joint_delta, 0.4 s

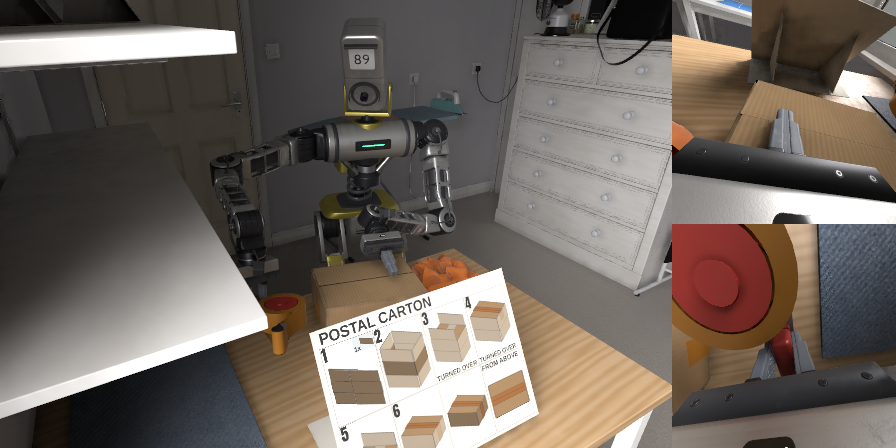R joints 87 56 -93 69 87 -73 -8, 557 -412 867, 20 -1 -98, 37 -93 9, 22. L joints 32 0 -67 100 -37 -86 69, 490 -53 880, 95 4 -32, 5 -100 4, 0. Torso joints 356. Base. Camera 1409 -388 1495, -88 18 -44, 21 98 -2

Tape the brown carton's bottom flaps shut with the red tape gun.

R500645507706345652375478 L499500500499504501500500 B500500500
